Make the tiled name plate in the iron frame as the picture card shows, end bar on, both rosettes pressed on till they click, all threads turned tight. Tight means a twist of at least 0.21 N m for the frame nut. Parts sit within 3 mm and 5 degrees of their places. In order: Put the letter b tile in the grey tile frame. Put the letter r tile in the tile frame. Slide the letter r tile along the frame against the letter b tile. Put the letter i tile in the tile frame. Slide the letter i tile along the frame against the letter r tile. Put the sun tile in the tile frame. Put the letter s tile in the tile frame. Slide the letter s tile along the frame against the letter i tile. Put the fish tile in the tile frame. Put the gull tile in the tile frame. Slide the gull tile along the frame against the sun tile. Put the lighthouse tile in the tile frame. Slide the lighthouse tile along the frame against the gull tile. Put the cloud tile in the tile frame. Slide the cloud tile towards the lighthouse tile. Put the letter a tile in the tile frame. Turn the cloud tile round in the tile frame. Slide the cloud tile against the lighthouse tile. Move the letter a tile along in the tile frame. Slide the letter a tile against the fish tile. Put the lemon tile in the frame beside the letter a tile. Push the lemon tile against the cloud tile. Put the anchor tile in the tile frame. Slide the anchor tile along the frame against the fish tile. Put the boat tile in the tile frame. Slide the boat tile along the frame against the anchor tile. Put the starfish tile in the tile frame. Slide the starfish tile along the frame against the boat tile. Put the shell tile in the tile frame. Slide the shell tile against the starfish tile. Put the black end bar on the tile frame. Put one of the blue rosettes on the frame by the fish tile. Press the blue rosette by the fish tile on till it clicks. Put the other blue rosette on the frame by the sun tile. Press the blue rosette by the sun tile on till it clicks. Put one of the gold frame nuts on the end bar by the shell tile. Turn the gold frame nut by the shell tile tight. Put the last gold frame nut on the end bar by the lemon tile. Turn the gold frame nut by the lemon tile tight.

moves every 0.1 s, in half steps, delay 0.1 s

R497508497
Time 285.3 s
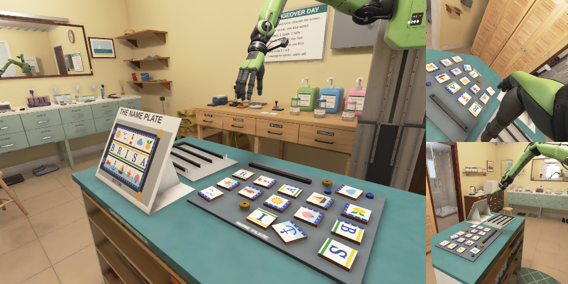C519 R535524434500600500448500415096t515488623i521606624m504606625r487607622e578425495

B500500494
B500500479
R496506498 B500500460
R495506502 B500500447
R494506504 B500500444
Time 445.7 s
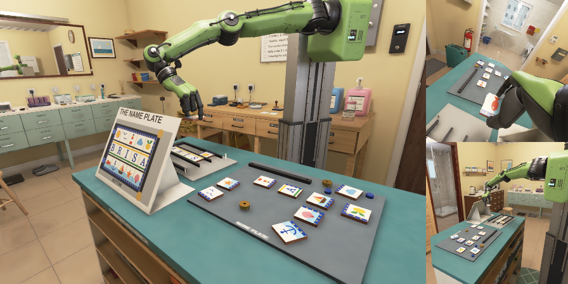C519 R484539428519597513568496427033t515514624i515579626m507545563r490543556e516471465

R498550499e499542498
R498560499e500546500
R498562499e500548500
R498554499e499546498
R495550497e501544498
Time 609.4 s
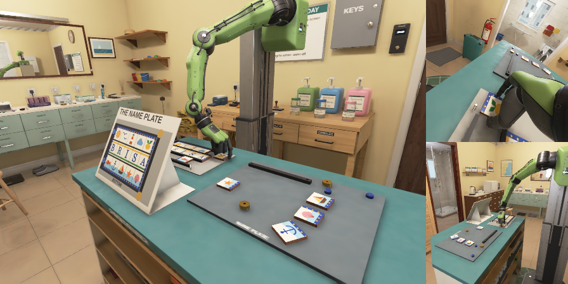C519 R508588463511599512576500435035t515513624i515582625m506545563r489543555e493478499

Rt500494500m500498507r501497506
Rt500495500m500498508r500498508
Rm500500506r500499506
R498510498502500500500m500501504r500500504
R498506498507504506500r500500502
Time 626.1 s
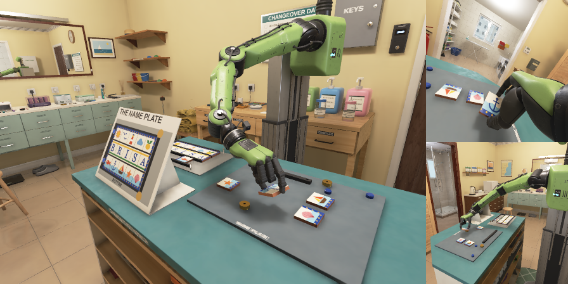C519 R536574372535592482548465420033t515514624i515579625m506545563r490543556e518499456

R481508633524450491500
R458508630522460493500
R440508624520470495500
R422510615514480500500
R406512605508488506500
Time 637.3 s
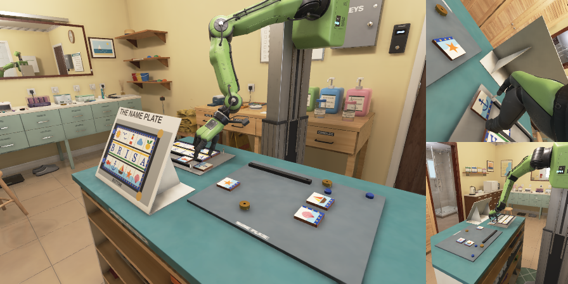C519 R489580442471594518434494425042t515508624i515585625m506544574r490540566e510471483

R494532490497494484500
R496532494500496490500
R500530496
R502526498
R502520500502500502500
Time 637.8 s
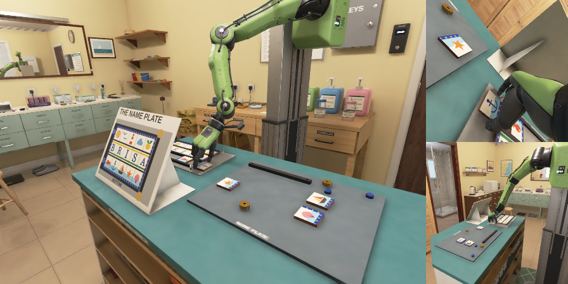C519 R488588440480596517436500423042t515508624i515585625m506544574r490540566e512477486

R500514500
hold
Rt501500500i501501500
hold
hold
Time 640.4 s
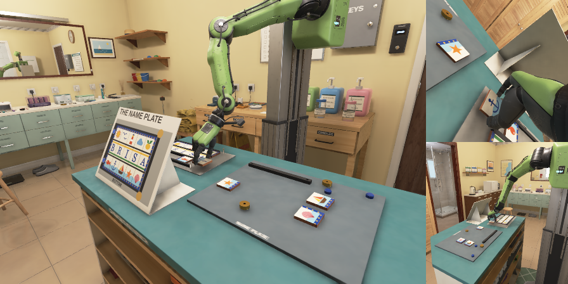C519 R488582439478596517438500421033t515514624i515579625m507545563r490543556e510472483

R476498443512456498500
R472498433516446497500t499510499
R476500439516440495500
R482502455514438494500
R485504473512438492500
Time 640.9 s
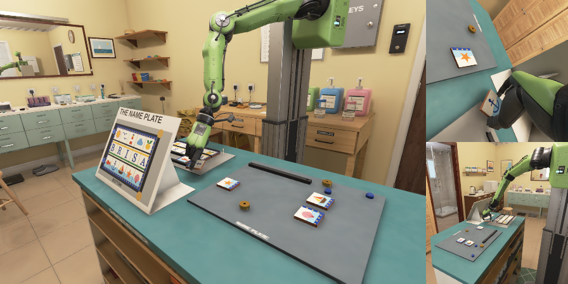C519 R482580425473595518477512403033t514514624i515580625m507545563r490543556e511469476

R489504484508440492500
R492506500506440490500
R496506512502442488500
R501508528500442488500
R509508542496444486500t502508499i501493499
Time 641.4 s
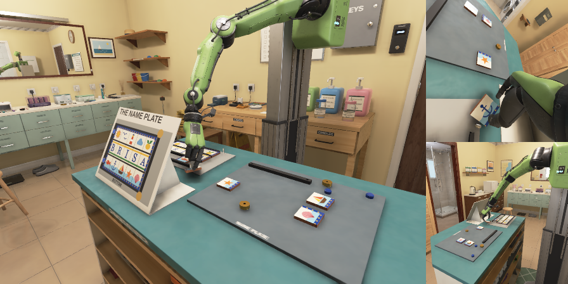C519 R481579425474596508531516406022t514521624i515573625m507545563r490543556e512472476

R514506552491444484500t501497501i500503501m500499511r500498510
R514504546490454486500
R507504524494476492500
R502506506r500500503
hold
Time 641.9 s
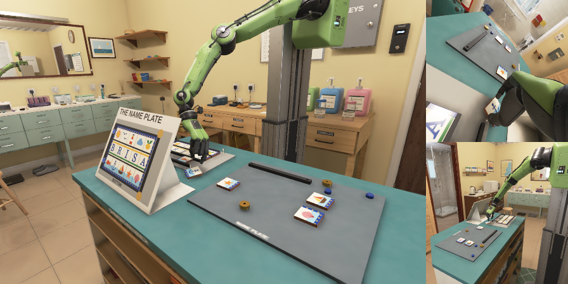C519 R484579434483598494564507423024t515520624i515574625m507544574r490541565e513478482

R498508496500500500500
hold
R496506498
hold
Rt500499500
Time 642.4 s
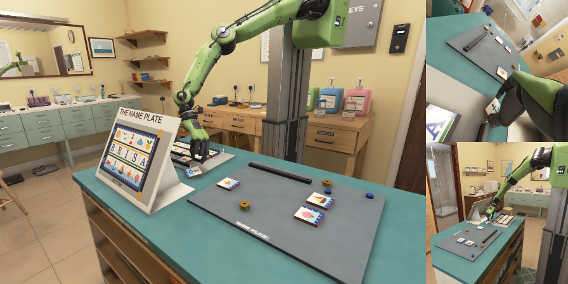C519 R484579434483598494564506423024t515520624i515574625m507544574r490541566e513478482

R496508496502504500500t500491500i500509500
R494510494504512500500t500488500i500511500
R492510486508526500500
R487510474510542500500
R485508467510554500500
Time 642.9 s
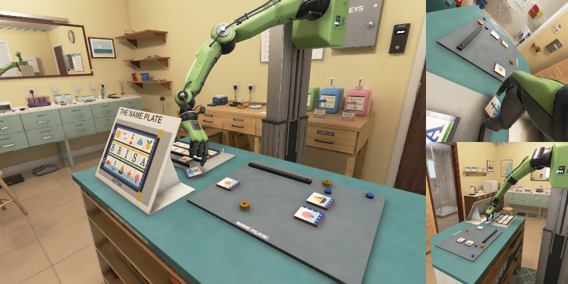C519 R483580433482598500553510416040t515509624i515585625m507544574r490541566e513477481

R487506464508560500500
R489506466506562498500
R491506470502562498500
R493508476498562498500
R495508480496562498500
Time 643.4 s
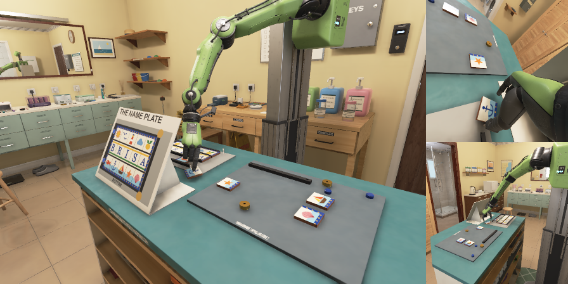C519 R481580426488598514503514401042t515508624i515585625m507544574r490541566e512473477

R496508488494564498500
R498510496490564498500
R500510500488564496500
R502510506486562496500
R502508514484560497500
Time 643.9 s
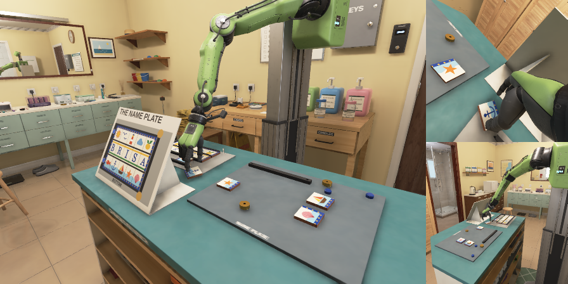C519 R481580425498600509449507414042t515508624i515585625m507544574r490541566e511470477

R503508522482560497500
R499506528480560499500
R497502534478560501500
R495500538476558503500
R495498540476554503500
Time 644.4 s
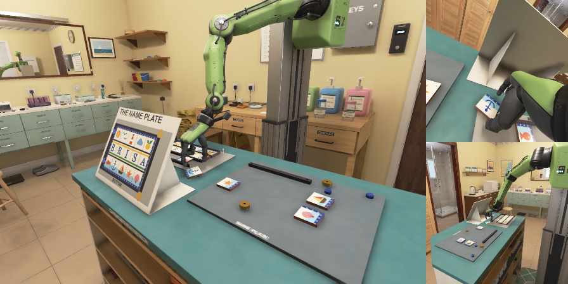C519 R482581431500600491412496452042t515508624i515585625m507544574r490541566e510470480

R497498534480544503500
R499498524484530503500
R499500516492516502500
hold
hold
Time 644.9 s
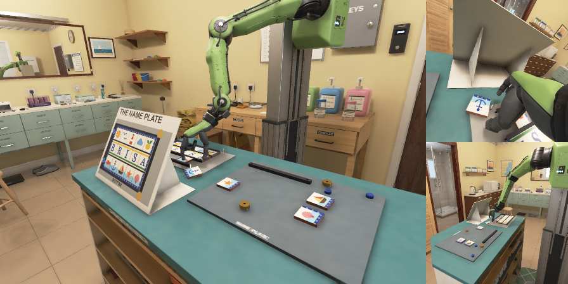C519 R481579437493597479402489481042t515508624i515585625m507544574r490541566e510471484

R500506502500500498500
R498510496500498496500
R494514488498496492500
R491522476497492484500
R489528468495488478500
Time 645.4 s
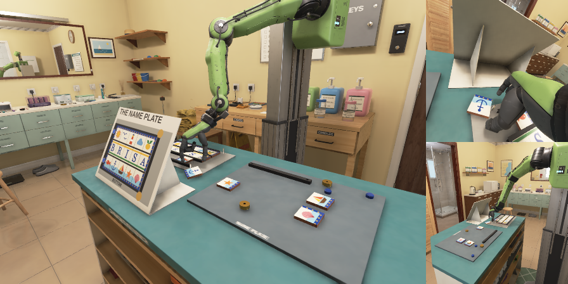C519 R480581435498597478402493479042t515508624i515585625m507544574r490541566e510472484

R487526468495486476500
R489520472493488478500
R493516480496490486500
R496518486496494492500
R498522492
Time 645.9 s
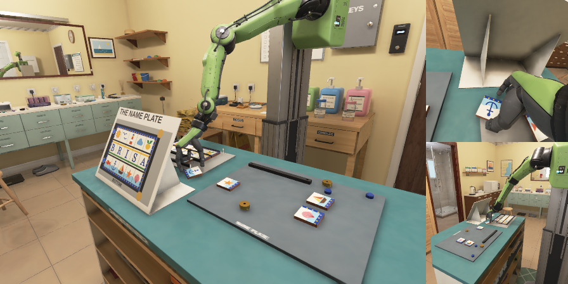C519 R479586429517595475405509469042t515508624i515585625m507544574r490541566e512478485

R498526496
R500524498498500500500
R500518498
R500512498
Ri499502500
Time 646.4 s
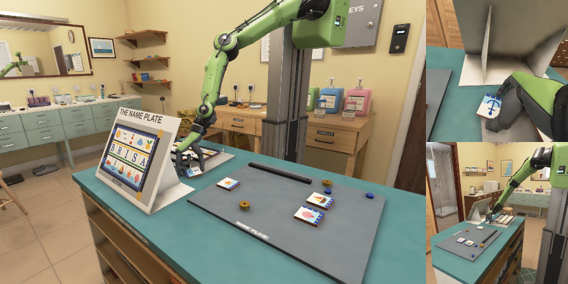C519 R478589429517595473405508468041t515508624i515584625m507544574r490541566e515484486

hold
hold
Rt501509500i500495500
R502512500t501512500i500495500
hold
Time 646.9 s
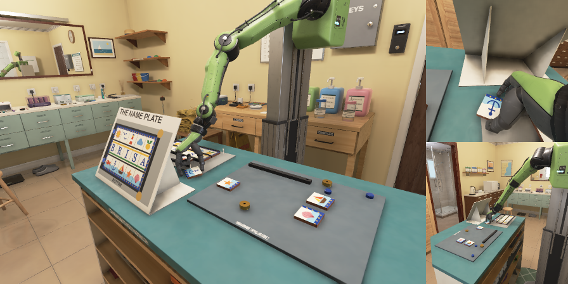C519 R478589429517595473405508468040t515508624i515584625m507544574r490541566e516485486

Ri500495500
Ri500495500
Rt499504500i500495500
hold
Rt499504500i500495500
Ri500495500
hold
Rt499502500i500498500
Rt499507499i500493499m500500498r500500498
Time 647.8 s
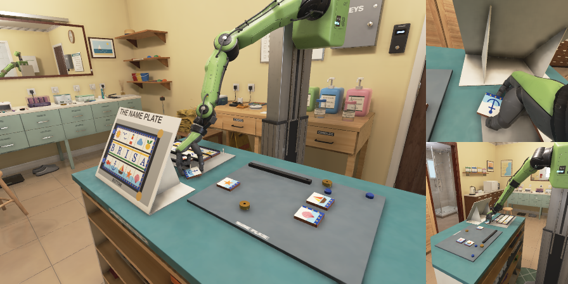C519 R478589429518595473406509468035t516512625i515580625m507544574r490541566e515484486

Rt499509499i500491499m500500497r500500497
Rm500500497
Rt499510499i501492499m500500497r500500497
Rm500500497r500500497
hold
Ri501492500m500500497r500500497
hold
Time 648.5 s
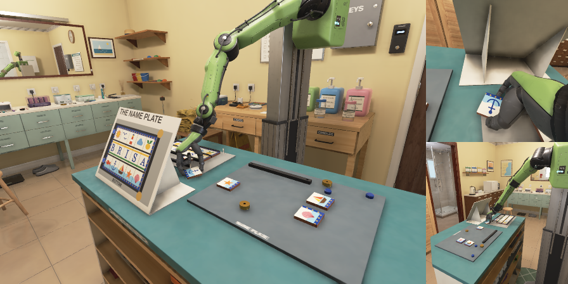C519 R479589429518594473406509468034t517512624i515578625m507544569r490541561e515484486

R498504496m500500497r500501497
R498492496
R498476494502502500500t500510499m500500497r500501498
R502464492504500500500
R513464480504492502500
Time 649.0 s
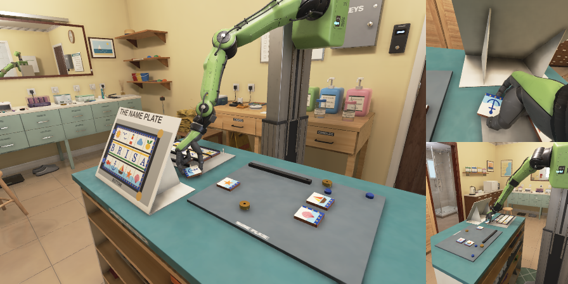C519 R478587429518595473405509469033t515513624i516579625m507544565r490542557e514480485

R527472457504482506500i500491499m500501499r500501499
R548482438506466510500
R570488432512452514500
R586492441515442516500
R597496459517440517500
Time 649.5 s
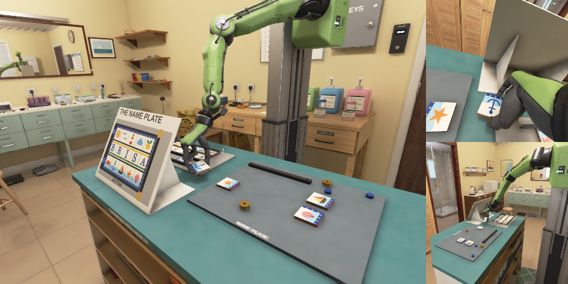C519 R488579418516597483414506449034t515513624i515579625m507545563r490543556e511471476

R597498473517440517500
R593498479515442516500t502509500
R575496481510452512500
R553498482506468510500
R531500485504480506500
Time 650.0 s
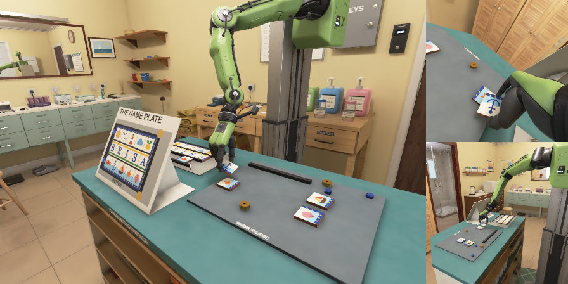C519 R510577412505600502448505414034t516513625i515579625m507545563r490543556e512466469

hold
hold
hold
hold
hold
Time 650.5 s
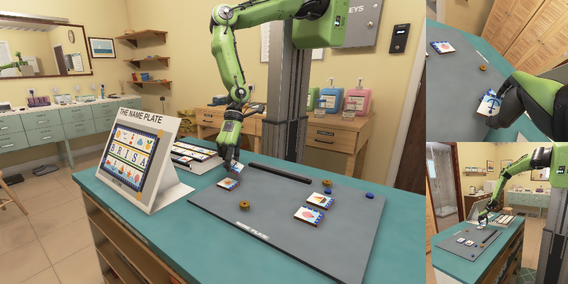C519 R514576411503600504456505410034t517513625i515579625m507545563r490543556e512465467

hold
B500500499
B500500489
Rt499509499 B500500472
R500506498 B500500453
R498508500 B500500442
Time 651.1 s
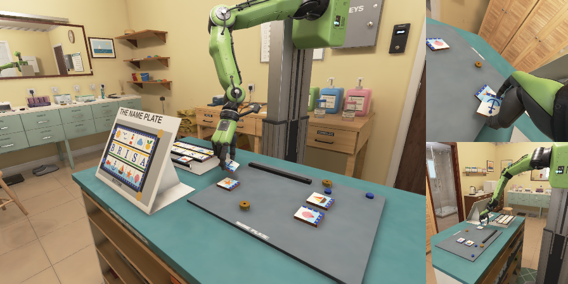C519 R509576416503600504452505413034t516513625i515579625m507545563r490543556e510465471

B500500437
B500500442
B500500453
B500500472
R502506493
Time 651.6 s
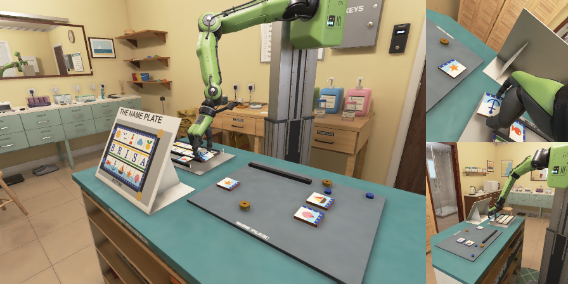C519 R488576440504600503436505424034t515513625i515579625m507545563r490543556e500465493

R502506491
R502506493
hold
hold
hold
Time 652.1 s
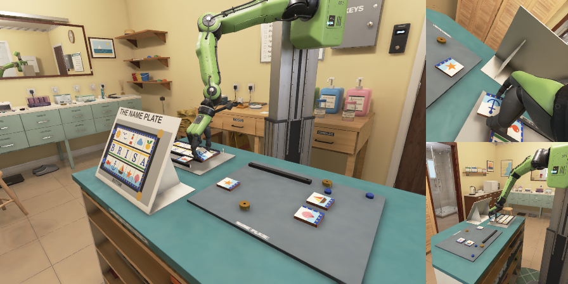C519 R488576440504600503435505424034t515513625i515579625m507545563r490543556e499465495

hold
hold
hold
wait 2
R499516496497502505500
R499528496496502507500
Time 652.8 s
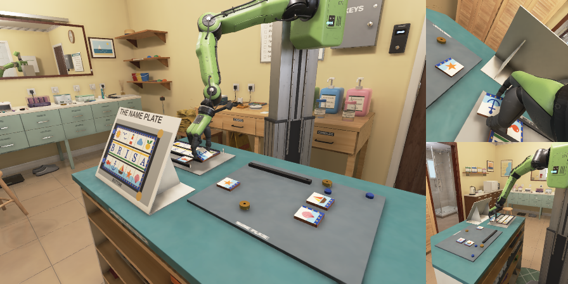C519 R488576440504600503435505424034t515513625i515579625m507545563r490543556e500465495

R503536497495502506500
R505536496497502503500
R503532495498502501500
R501524496498500499500t502509499
R501514496
